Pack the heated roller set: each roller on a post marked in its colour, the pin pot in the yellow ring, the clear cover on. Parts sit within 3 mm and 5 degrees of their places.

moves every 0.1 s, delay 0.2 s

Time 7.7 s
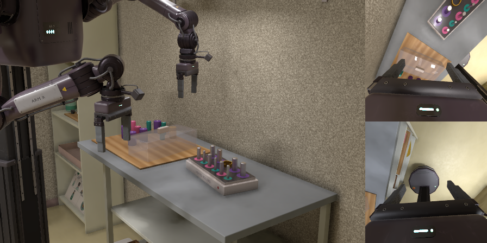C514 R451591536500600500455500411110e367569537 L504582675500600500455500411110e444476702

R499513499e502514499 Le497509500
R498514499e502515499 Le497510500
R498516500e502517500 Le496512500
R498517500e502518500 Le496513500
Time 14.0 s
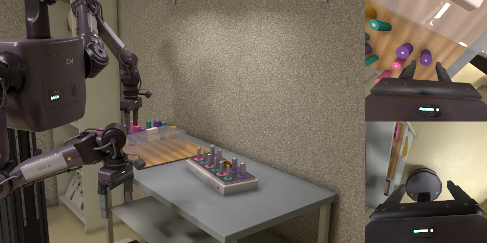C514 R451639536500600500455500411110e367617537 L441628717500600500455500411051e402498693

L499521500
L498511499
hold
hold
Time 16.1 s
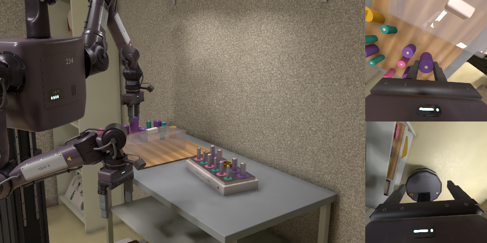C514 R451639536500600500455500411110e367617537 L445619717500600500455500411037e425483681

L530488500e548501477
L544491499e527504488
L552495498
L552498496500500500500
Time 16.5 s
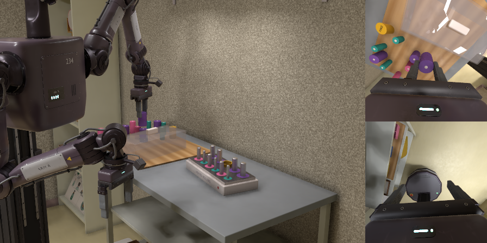C514 R451639536500600500455500411110e367617537 L459614717500600500455500411037e444482671

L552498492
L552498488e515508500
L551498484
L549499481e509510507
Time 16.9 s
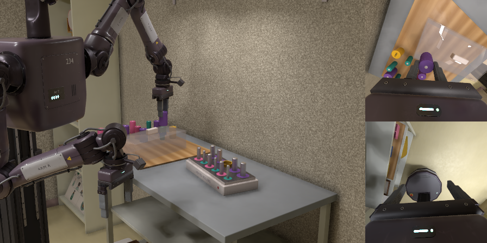C514 R451639536500600500455500411110e367617537 L482613714499600500455500411037e450485671

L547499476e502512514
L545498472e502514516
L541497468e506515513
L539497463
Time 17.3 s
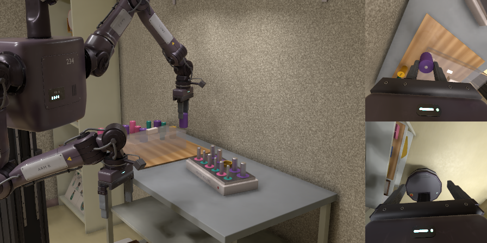C514 R451639536500600500455500411110e367617537 L504613704499600500455500410037e452490675

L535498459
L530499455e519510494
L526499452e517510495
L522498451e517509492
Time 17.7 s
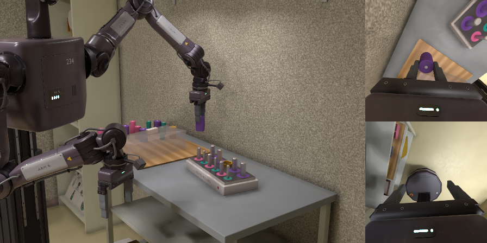C514 R451639536500600500455500411110e367617537 L520613687499600500455500410037e459494675

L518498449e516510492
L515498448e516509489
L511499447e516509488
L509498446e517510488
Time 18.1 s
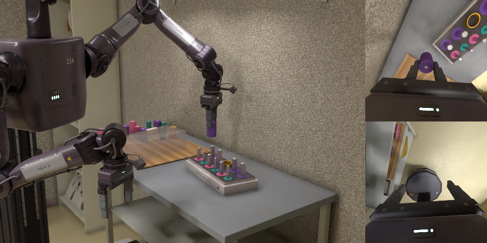C514 R451639536500600500455500411110e367617537 L529613665500600501456500410037e465498671

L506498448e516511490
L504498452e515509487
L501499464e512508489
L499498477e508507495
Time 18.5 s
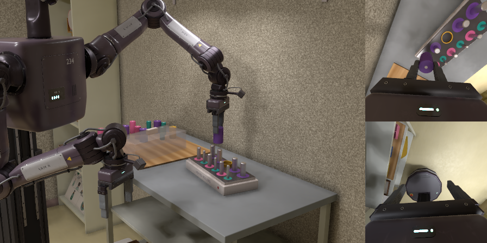C514 R451639536500600500455500411110e367617537 L533613642500600501456500410037e472502666

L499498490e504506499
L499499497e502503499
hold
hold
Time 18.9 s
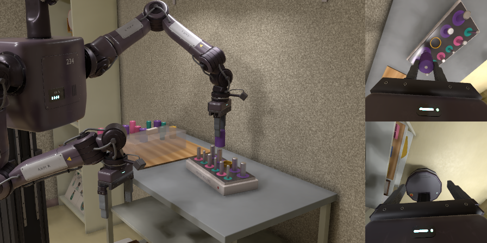C514 R451639536500600500455500411110e367617537 L533613636500600500456500410037e473504665

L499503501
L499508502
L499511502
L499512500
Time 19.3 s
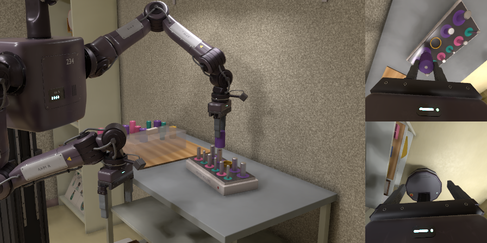C514 R451639536500600500455500411110e367617537 L533615637500600500455500410037e474505665

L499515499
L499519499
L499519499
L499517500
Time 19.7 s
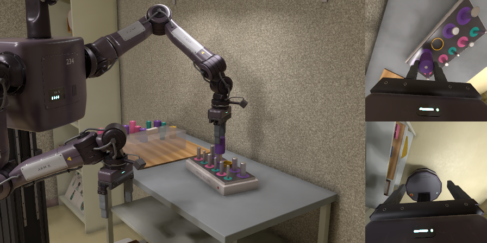C514 R451639536500600500455500411110e367617537 L534622637500600500455500410037e477508665

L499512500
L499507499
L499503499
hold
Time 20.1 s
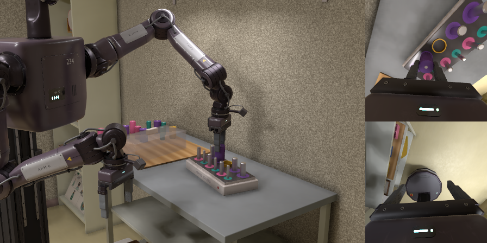C514 R451639536500600500455500411110e367617537 L534628637500600500455500410037e479512664

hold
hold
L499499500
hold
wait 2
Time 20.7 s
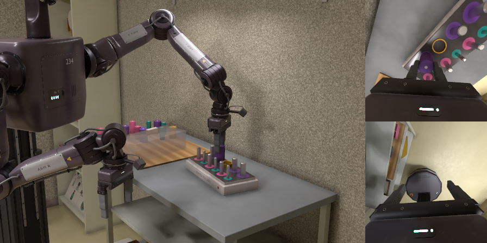C514 R451639536500600500455500411110e367617537 L534628637500600500455500410037e479512664

hold
hold
hold
hold
L499499500500500500510
L499499500500500500509
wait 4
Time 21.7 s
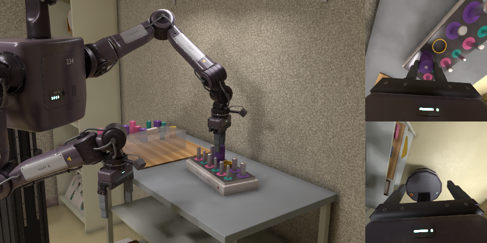C514 R451639536500600500455500411110e367617537 L534628637500600500455500410046e479512664

hold
L498495499
L498489499
L496479503
L494468510500500500491
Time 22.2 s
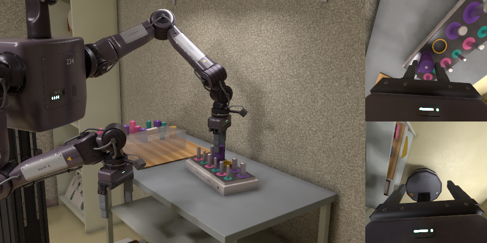C514 R451639536500600500455500411110e367617537 L534627637500600500455500410046e478511664

L488469523
L481479537
L477491546
L476499549e475500529
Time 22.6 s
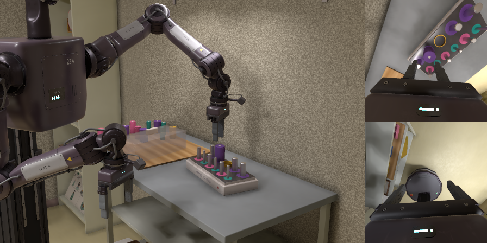C514 R451639536500600500455500411110e367617537 L530615644500600500455500411042e469505674

L476503548e475500525
L476505547e475500522
L475505547e476498518
L475505548e477495513
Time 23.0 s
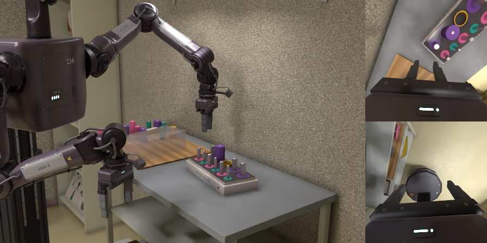C514 R451639536500600500455500411110e367617537 L520615665500600500455500411037e457505686

L475504549e479493508
L475504549e481493506
L475504549e484494505
L475505549e487495503
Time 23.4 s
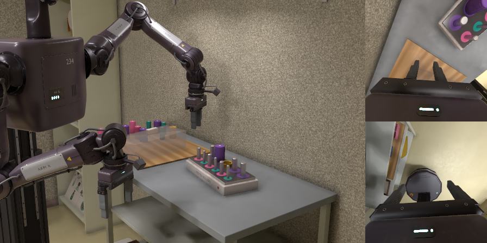C514 R451639536500600500455500411110e367617537 L510618686500600500455500411037e447503691

L475505549e490497503
L476504548e492499503
L476504548e494502504
L476505547e496504505
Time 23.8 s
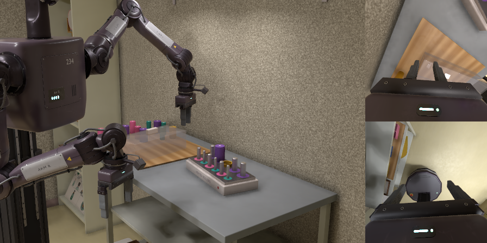C514 R451639536500600500455500411110e367617537 L499620708500600500455500411037e441501692

L476505548e497506505
L475505548e499509506
L476505548
L476504548
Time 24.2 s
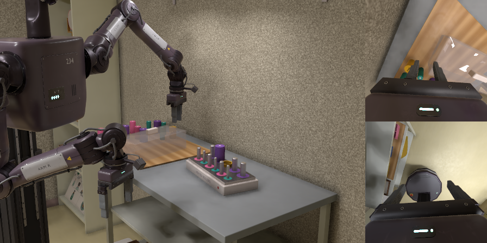C514 R451639536500600500455500411110e367617537 L489623730499600500455500411037e440503694

L476505546
L478506544
L482508534
L488508521
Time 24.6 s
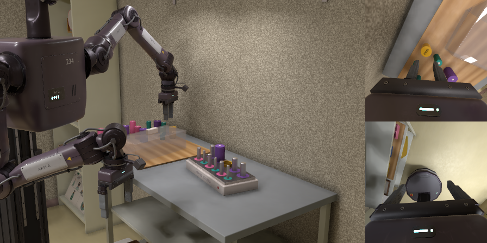C514 R451639536500600500455500411110e367617537 L479626750499600500455500411037e440510698

L494505510
hold
hold
hold
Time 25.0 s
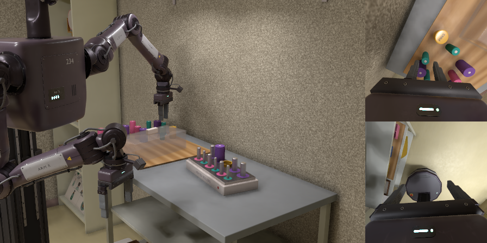C514 R451639536500600500455500411110e367617537 L475629759499600500455500411037e440515700

L499501500
L499509501
L499516501500500499489
L499519500
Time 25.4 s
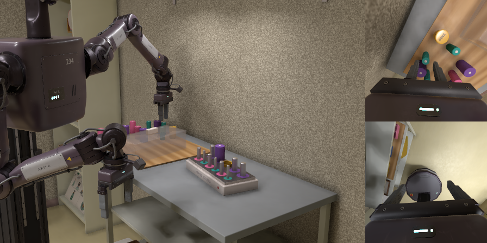C514 R451639536500600500455500411110e367617537 L475630759499600500455500411037e441516701

L499516499
L499509499
hold
hold
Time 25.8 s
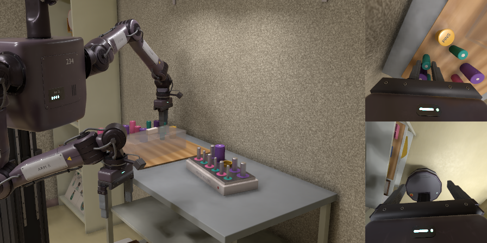C514 R451639536500600500455500411110e367617537 L475637759500600500455500411026e441521702

L499499499500500500487
L499499499
hold
hold
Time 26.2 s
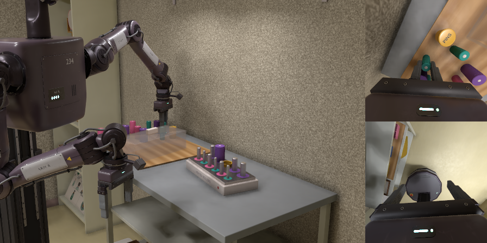C514 R451639536500600500455500411110e367617537 L475638759500600500455500411022e441521702

L498498500
L498492500
L499482499
L499468498
L500457495
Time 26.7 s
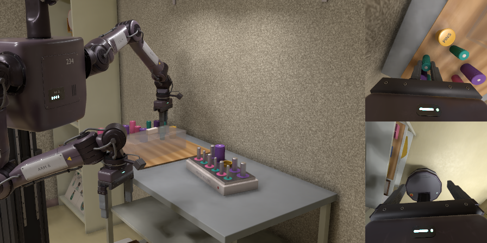C514 R451639536500600500455500411110e367617537 L475636759500600500455500411022e441518701

L504458483
L509466470
L514478458e499473484
L516489452
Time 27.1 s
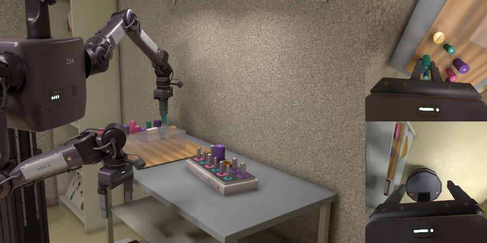C514 R451639536500600500455500411110e367617537 L477619754500600500455500411022e437504696

L517496449
L517498449
L517498449
L517498448
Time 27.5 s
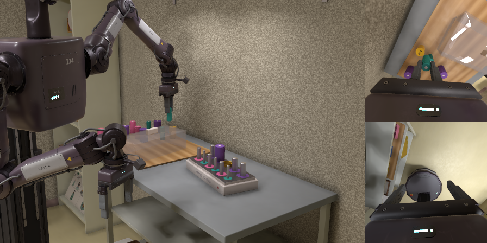C514 R451639536500600500455500411110e367617537 L485615733500600500455500411022e436496691

L517498448
L517498448
L517498449
L517499449e512501496
